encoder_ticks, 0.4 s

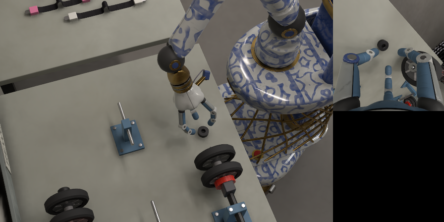R joints 18 25 32 115 18 53 -89, 406 169 71, -23 42 -88, 7 91 42, 50, tips 0 -34 147, 28 16 146, -29 16 147. Torso joints 443. Base. Camera 810 806 1537, -20 -43 -88, -93 37 3
2253,2334,2416,3354,2254,2651,1041,50,0,-34,147,28,16,146,-29,16,147,443,0,0,2048

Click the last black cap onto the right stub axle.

2343,2373,2432,3384,2396,2666,1015,50,0,-34,147,28,16,147,-29,16,147,443,0,0,2048
